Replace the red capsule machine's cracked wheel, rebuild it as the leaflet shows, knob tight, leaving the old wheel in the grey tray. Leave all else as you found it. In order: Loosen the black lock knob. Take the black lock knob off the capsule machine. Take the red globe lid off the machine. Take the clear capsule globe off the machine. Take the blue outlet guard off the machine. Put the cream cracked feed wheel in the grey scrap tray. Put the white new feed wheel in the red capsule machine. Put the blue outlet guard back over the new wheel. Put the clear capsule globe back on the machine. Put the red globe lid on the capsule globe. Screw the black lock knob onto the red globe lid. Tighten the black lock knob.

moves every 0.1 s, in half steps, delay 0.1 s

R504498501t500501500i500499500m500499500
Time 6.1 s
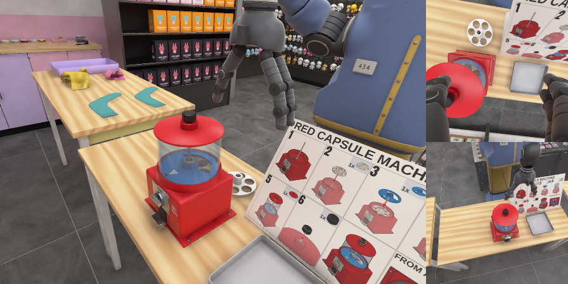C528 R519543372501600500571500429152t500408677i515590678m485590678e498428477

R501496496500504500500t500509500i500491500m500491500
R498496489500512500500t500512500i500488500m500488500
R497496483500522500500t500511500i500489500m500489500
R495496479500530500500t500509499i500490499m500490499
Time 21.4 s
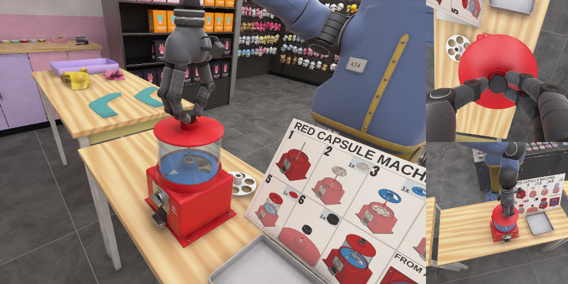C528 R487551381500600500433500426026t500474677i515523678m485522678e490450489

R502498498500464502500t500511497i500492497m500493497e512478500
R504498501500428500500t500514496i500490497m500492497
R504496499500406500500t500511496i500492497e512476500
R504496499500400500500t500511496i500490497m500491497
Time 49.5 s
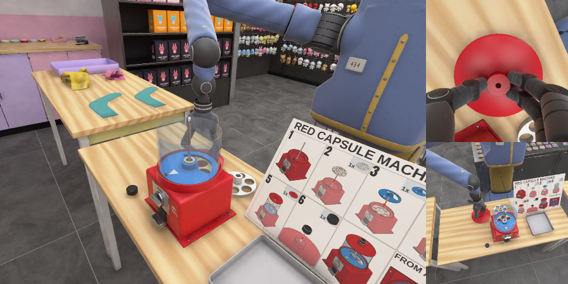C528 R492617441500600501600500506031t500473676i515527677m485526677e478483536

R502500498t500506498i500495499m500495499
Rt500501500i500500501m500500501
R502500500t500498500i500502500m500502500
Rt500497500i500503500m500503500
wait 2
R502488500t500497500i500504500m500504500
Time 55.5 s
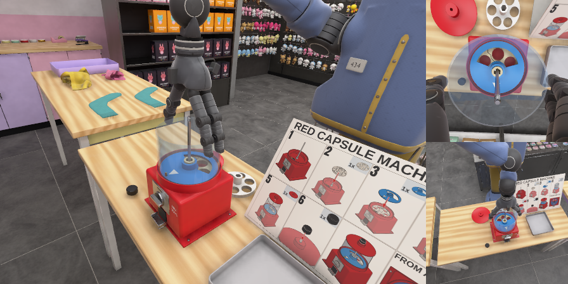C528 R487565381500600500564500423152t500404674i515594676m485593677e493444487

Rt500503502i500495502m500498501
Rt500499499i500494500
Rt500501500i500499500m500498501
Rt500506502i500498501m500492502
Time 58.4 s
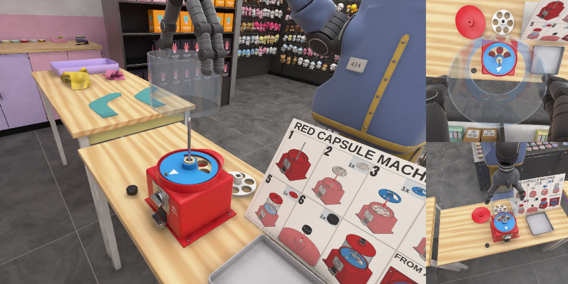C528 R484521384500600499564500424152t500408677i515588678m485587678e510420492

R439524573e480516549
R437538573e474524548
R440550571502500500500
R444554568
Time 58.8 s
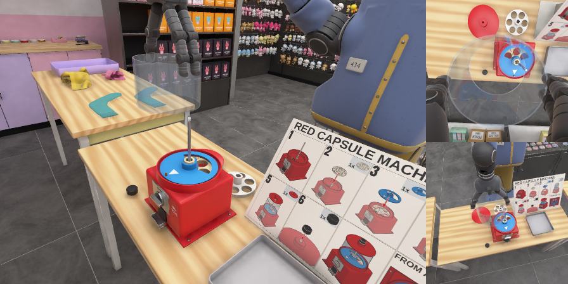C528 R471528399500600500564499424152t500408677i515588678m485587678e506422503

R447558564
R447564562e469540542
R450570561e472540536
R452574559t500512504m500487504e471544532
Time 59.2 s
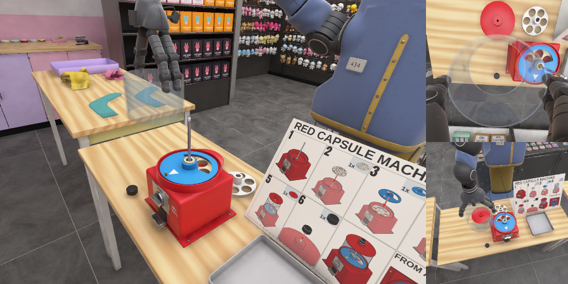C528 R459542413501600500565500424152t500408677i515588678m485587678e500430513

R457578554e469548529
R460582548e461566530
R465586543e454580531
R467592539
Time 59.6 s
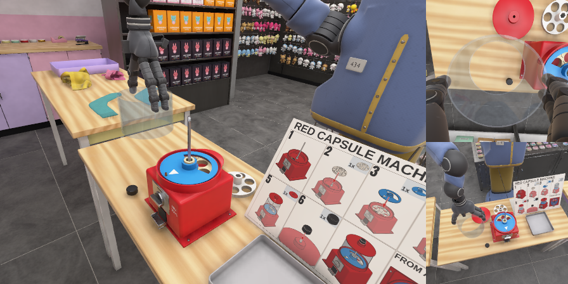C528 R449560424501600500565500424152t500408676i515588679m485587678e494440520

R472594534e460580520
R479596527e461588518
R487598518
R492594513e469576503
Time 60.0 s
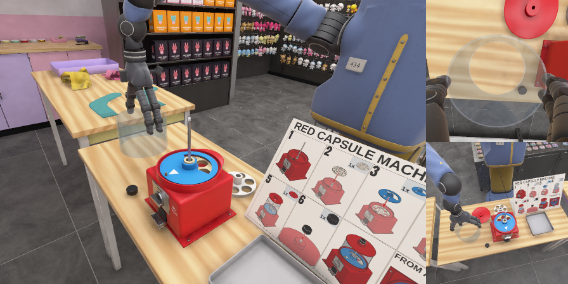C528 R443581431501600501564500423152t500408676i515588679m485587678e485457525

R497578506e473572502
R502558502e480560501
R504538499
R504522499
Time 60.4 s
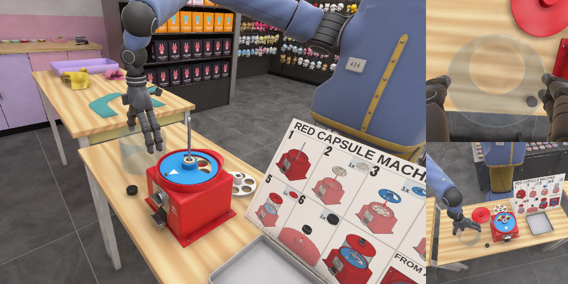C528 R442597432501600501564500424152t500408676i515588679m485587678e480470527

R502508498500500500500
R502500500
hold
hold
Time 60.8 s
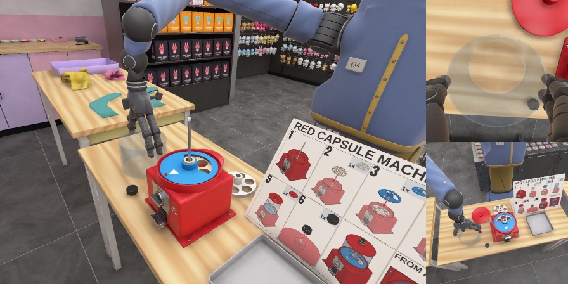C528 R442600432501600501564500424152t500408676i515588679m485587678e479472526

Rt500509504i500494502m500491503
Rt500503501i500498501m500497501
Rt500499500i500501500m500501500
Rt500498499i500502500m500502500
Rt500498499i500502499m500503500
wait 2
Ri500501500m500501500
Rt500501501m500502500
Rt500502501i500501500
R502494498t500499499i500503498m500503498
R502480498t500493495i500508495m500507495
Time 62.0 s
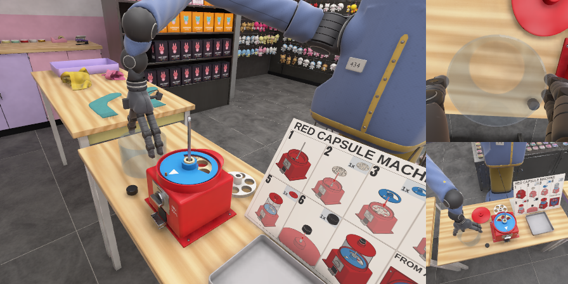C528 R442600432501600501564500424152t500405675i515591678m485593677e479472526

R504464499t500502501i500496501m500493501
R504454501i500490502m500489502
R504454501i500491503m500491503
R504454499i500491501m500491501
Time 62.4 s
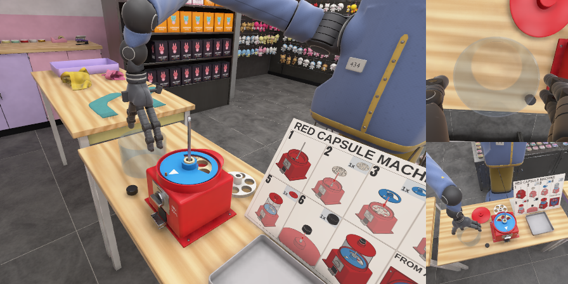C528 R442593432500600500564500424152t500406675i515588677m485587677e480470527

R509456495500500502500t500500501i500487500m500487500
R517458493499498504500t500499499e508480501
R524462490499496504500t500499499i500488500m500488500e508480503
R531466485498496502500i500488500m500488500e506486503
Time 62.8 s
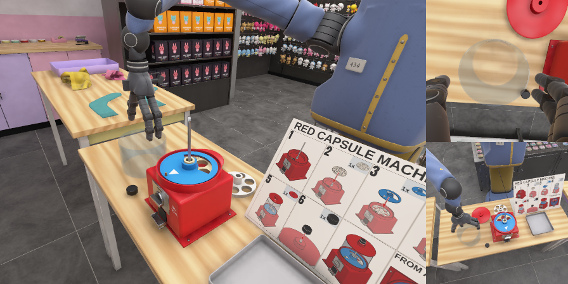C528 R444584431499600500565501424145t500407676i515574678m485573678e482465529

R535472483498496502500i500487500m500487500
R535476481497496504500i500488500m500488500
R538478480497496504500i500488500m500488500
R538480480495496503500i500488500m500488500
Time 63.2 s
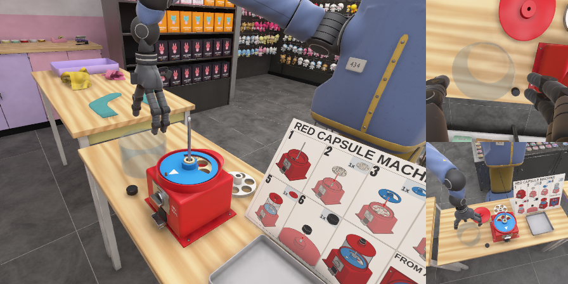C528 R451579427496600498567501426131t500406675i515560678m485559678e484462530

R538482480495496503500i500488500m500488500
R538484480495494503500t500507502i500499500m500499500
R538484478497494504500t500513503i500498500m500498500e503492496
R540484478497496504500t500510501i500496500m500497500e503490496
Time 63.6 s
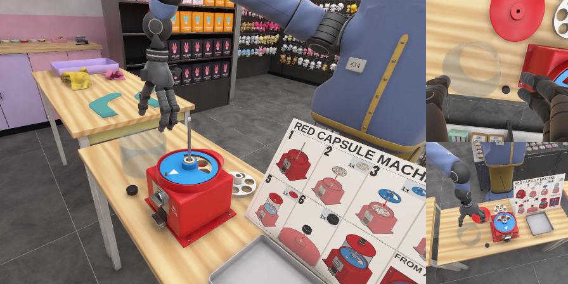C528 R458576423494600495570500429118t500409676i515550678m485550678e484461531

R540484476495496503500t500513499i500495500e502494498
R540488476495494503500t500517499e500498500
R538488478495494503500t500520499e501498496
R538488476495496503500t500519500
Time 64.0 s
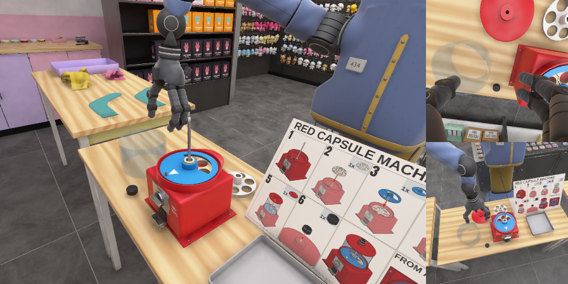C528 R466574418491599492572501431096t500428677i515546678m485546678e485458530

R540488476495496503500t500516500
R540490476495494503500t500514500
R538490476495494503500t500511500
R537490474495496503500t500502500i500496500m500496500
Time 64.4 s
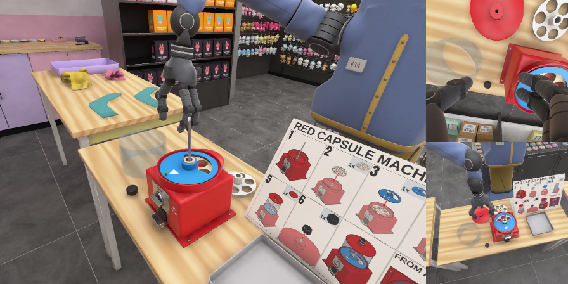C528 R474572413489599488575501434076t500448677i515546678m485546678e485457528

R539490474495496503500t500502500i500499500m500499500
R537492474495494503500t500503500i500498500m500498500e502492488
R537492474495494503500t500503500i500501500m500501500e500496486
R537492474495496503500e501496484
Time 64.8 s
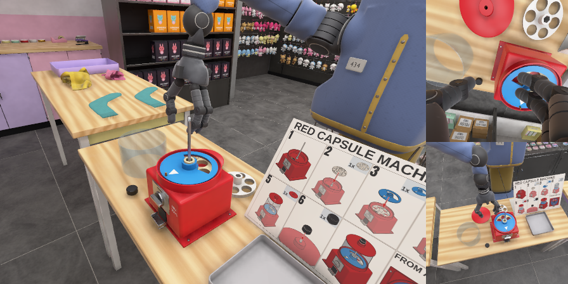C528 R481570408487598485577500436070t500452677i515544678m485544678e486455525

R537494474496496501500
R535494471496494501500m500501500
R533494469495496503500
R532496467495496503500
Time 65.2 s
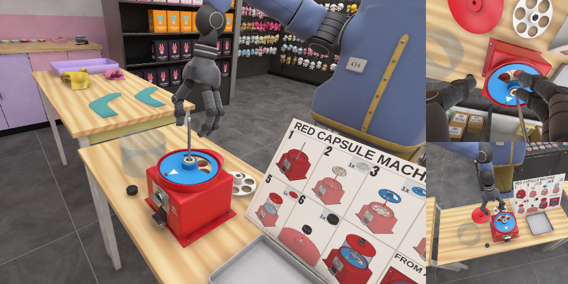C528 R488570402486597481579500439070t500453677i515545678m485545678e486454521

R530498464495496503500
R525500461496496501500
R519502460498496502500e499500467
R502504460498496502500
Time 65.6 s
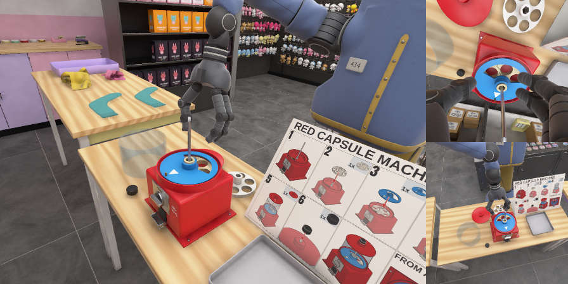C528 R493570394485596478581500441070t500453677i515545678m485545678e486454515

R490506462
R481508465498498502500
R481510467
R481510469
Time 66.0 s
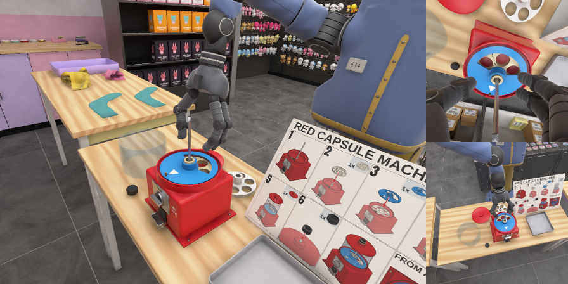C528 R490572386484596477582500443070t500453677i515545678m485545678e485455508

R482506471
R491502482
hold
R502498500
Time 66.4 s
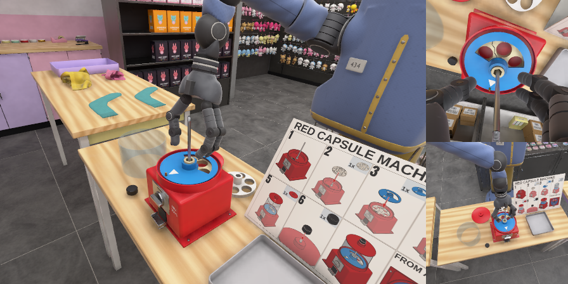C528 R487574381484596477582500443070t500453677i515545678m485545678e485457503

hold
hold
hold
R504508499t500508500i500492500m500492500e498504498
R504518499t500501500i500499500m500499500
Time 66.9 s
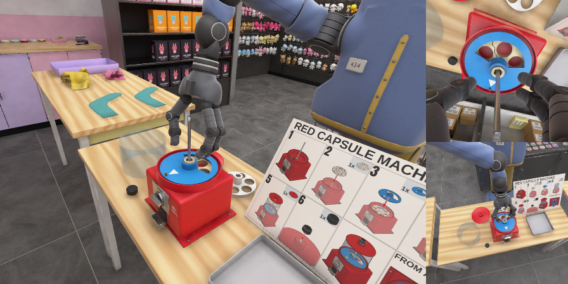C528 R487574382484596477582500443070t500453677i515545678m485545678e485457503

R502524500t500505500i500496500m500496500
R502524500t500505500i500495500m500495500
R502524500500498500500t500505500i500495500m500495500
R504524499t500508500i500492500m500492500
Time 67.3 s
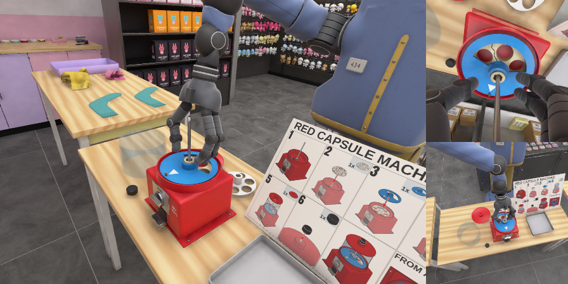C528 R487579382484596477582500443060t500458677i515541678m485541678e484459502

R504524499i500495500m500495500
R502520500t500506500i500495500m500495500
R502512500t500501500i500499500m500499500
Rt500504499i500497499m500497499
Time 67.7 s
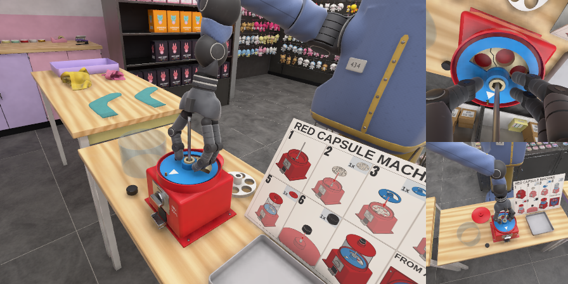C528 R487584382484596477582500443046t500466677i515534678m485534678e482463501

Rt500507498i500494499m500494499
Rt500511497i500491498m500492498
Rt500511497i500492498m500492498
Rt500509498i500493499m500493499
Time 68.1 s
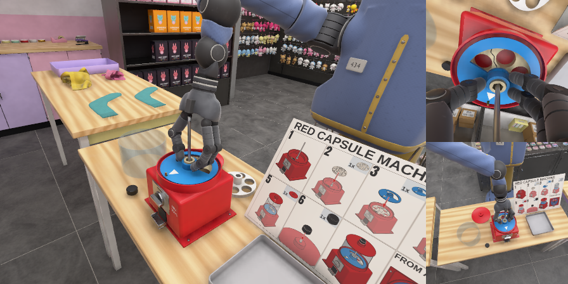C528 R487585382484596477582500443035t500471675i515528677m485529677e482463501

Rt500508499i500493499
hold
Rt500509498i500492498m500495499
Rt500510498m500494499
hold
Ri500491498
hold
R502494498e500498502
R502480498e503490507
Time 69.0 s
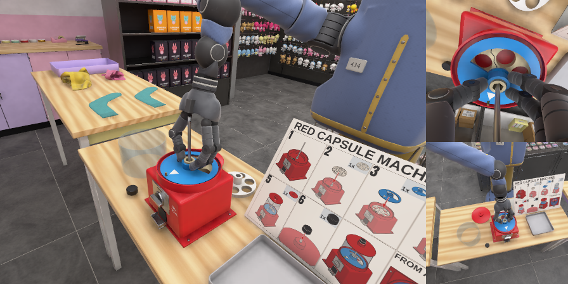C528 R487584382484596477582500443031t500473676i515527678m485526677e482463501

R504456499t500511497i500490497m500492498e506480511
R504430501t500509497i500491497m500493498e512470516
R504410501t500507498i500492498m500495499e517458519
R504396501t500508498i500491498m500494499e521452520
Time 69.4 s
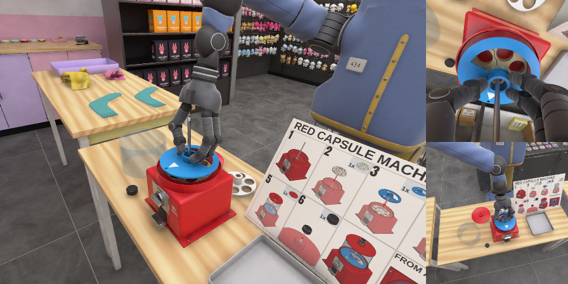C528 R487577382484596477582500443030t500474676i515527678m485526678e484458503

R504390501t500509497m500493498e523450520
R502390498t500510497i500489497m500492498e523452518
R502404498e522460514
R502428498t500511497m500491498e517470509
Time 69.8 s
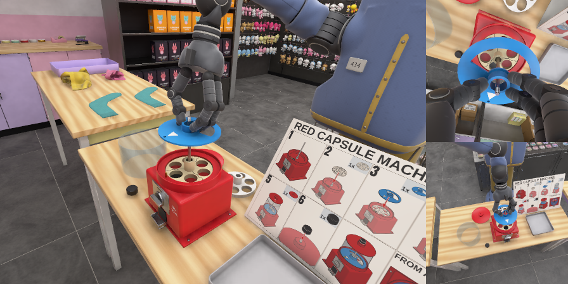C528 R487555382484596476582500443030t500474676i515527678m485526678e489447507

R502456500
hold
hold
R504498499
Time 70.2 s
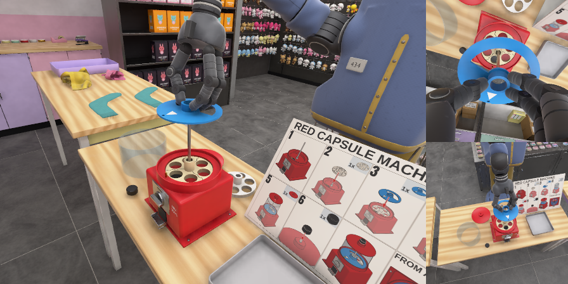C528 R487545382484596477582500443030t500474676i515527678m485526678e492442508

R504496499
R501490506
R497480520
R491482543
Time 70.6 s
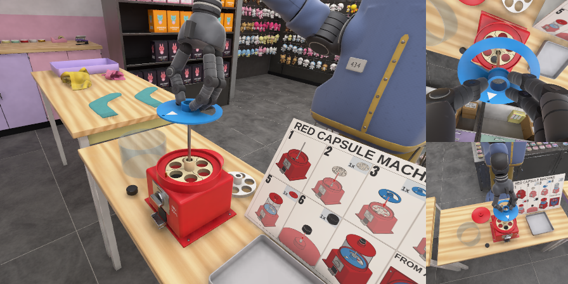C528 R487544382484596477582500443030t500474676i515527678m485526678e492441509

R482494572
R477512591e493522592
R474524597e494528596
R474532597e494536596
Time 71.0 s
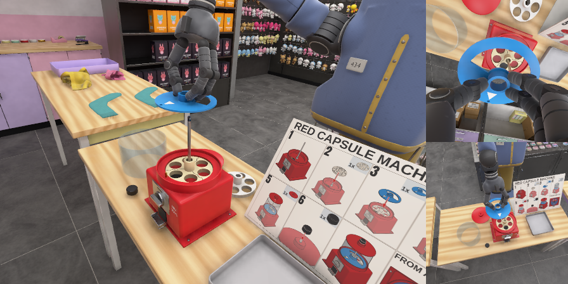C528 R483543396484596476582500443030t500474676i515527678m485526678e492443523

R474536595e496542597
R476542597e498548597
R476544595e501552595
R477546591e503552592
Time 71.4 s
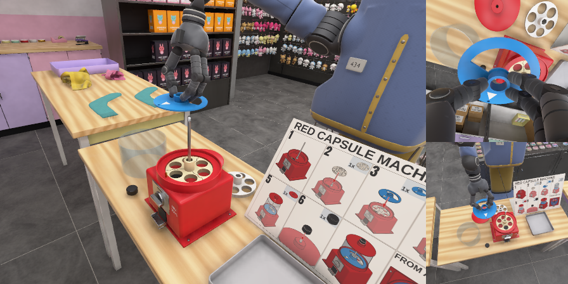C528 R477552416484596476582499443030t500474676i515527678m485526678e491451544

R477548591e508554590
R475550589e510556589
R478552588e512558585
R478556588e516562588
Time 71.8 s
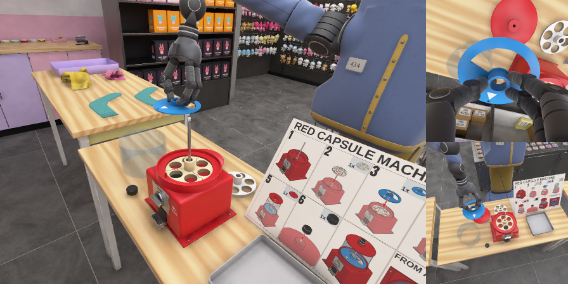C528 R471563436484596476583499444030t500474676i515527678m485526678e493462563

R478558586e519564582
R479562582e520564576
R479566582e522566575
R479568578500500500500e525562569
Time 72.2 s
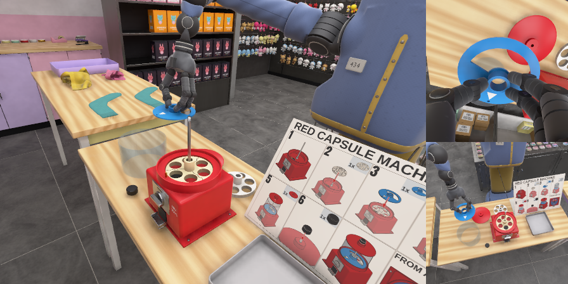C528 R466576454484596476583499444030t500474676i515527678m485526678e496475580

R480572574e526562563
R483578568e525560557
R484582562e524556551
R487586553e518552537
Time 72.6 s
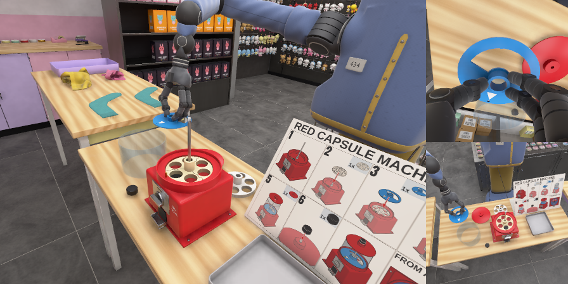C528 R461592470485596476583499444030t500474676i515527678m485526678e501487593

R491590541e512546526
R494584525e504538513
R498570510e497540504
R502548502e497536504
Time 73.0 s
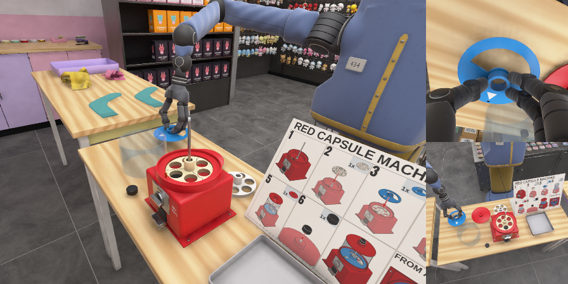C528 R459611479485596476583499444030t500474676i515527678m485526678e504496598

R502530500e499528504
R504516501e500518502
hold
R502498498
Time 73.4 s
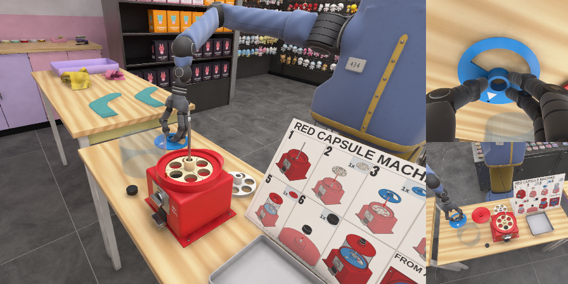C528 R459619480485596476583499444030t500474676i515527678m485526678e503502598

R502498498
hold
Rt500506498i500495499m500496499
Rt500499500i500499500m500499500
Rt500498500i500502500m500502500
Rt500497500i500503500m500503500
hold
Ri500503500
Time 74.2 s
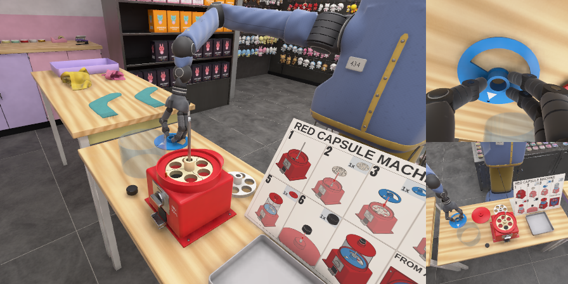C528 R459619480485596476583499444034t500472676i515528678m485527678e503502598

R502486500t500494500i500507500m500505500
R502462500t500493500i500508500e510510514
R505440495t500500501i500499500m500499500e510506514
R510432487500502500500t500503500i500495500
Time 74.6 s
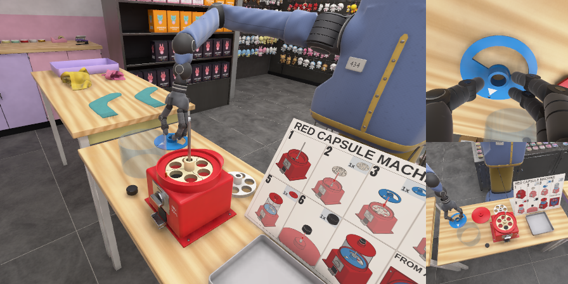C528 R459615480484596476583499444045t500466676i515535678m485532678e504502599

R517428468500504500500
R531430444500506500500
R543434424500506500500t500501500
R548440415502506500500e458456434
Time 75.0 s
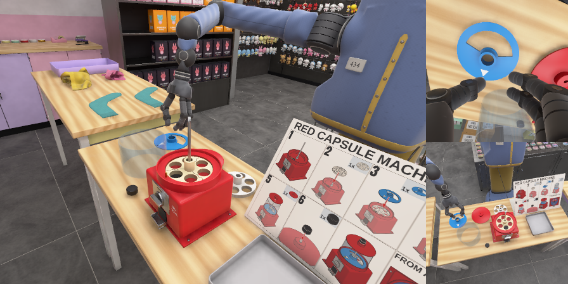C528 R463601472483596476581499441037t500469676i515529678m485529678e502499596

R549446411500508500500e458450424
R551448409500508500500
R552452407500508500500
R550456407500508500500e461456404
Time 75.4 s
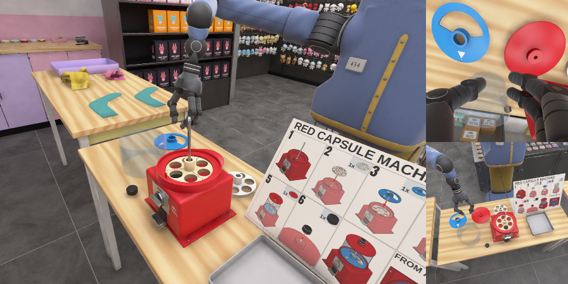C528 R473590453482596477577500436036t500470677i515529678m485529678e493488580

R548458404500508500500e465450403
R548458404500508500500e470452400
R548458402498508500500e475458395
R548462402498508500500e481456394
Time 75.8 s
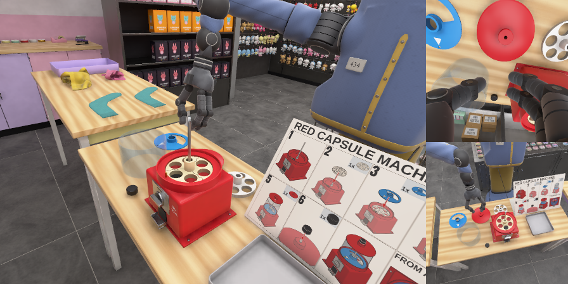C528 R483581433480596479573500432036t500470677i515529678m485529678e485477557

R547462400500508500500
R543464400500506500500
R539468399500506500500
R537470399498508500500e502462389
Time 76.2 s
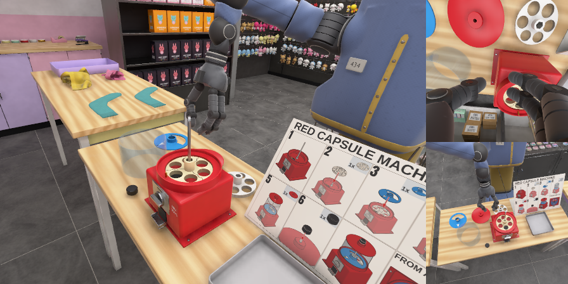C528 R492574412479596480569500428036t500470677i515529678m485529678e482467532

R527476399498508500500e516440389
R513482405500506500500e518450402
R495492420e508482426
R473506441e497512457
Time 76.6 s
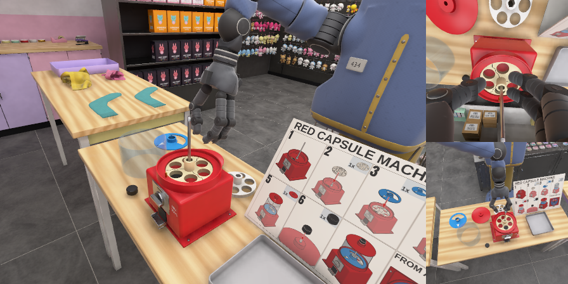C528 R496570391478596482565500424036t500470677i515529678m485529678e485456508

R460512459e492522476
R461512467498500502500e493520483
R476506476
R492502489
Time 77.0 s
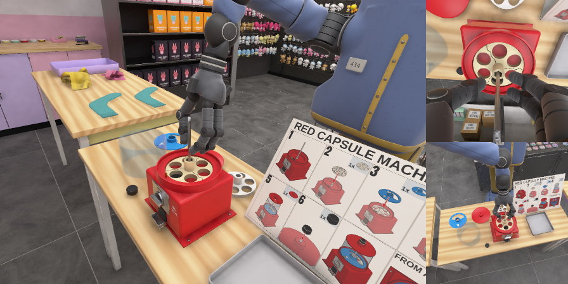C528 R488573382478596481565500424036t500470677i515529678m485529678e484458499

hold
hold
hold
R504514499
